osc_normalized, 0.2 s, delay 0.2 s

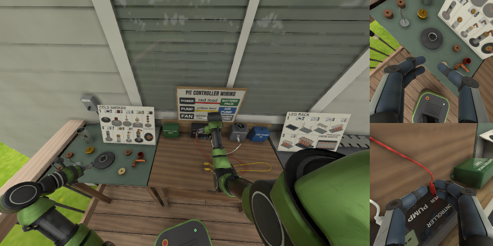R 622 -301 85, 34 45 -82, 43 70 57, 15, tips 0 -17 144, 12 15 146, -12 16 146. L 498 369 231, 57 8 -82, 30 -95 12, 23, tips 0 20 145, 12 -20 147, -12 -20 147. Base. Head -17 46. Camera 111 -24 824, 66 -21 -72, -30 -95 0

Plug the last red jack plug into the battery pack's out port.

[-0.056, -0.002, 0.043, 0.071, -0.072, -0.215, 0.76, 0.000, 0.000, 0.000, 0.000, 0.000, 0.000, 0.000, 0.000, 0.000, 0.000, 0.000, 0.000, 0.000, 0.000, 0.000, 0.63, 0.000, 0.000, 0.000, 0.000, 0.000, 0.000, 0.000, 0.000, 0.000, 0.000, 0.000, 0.000, 0.000, 0.000]
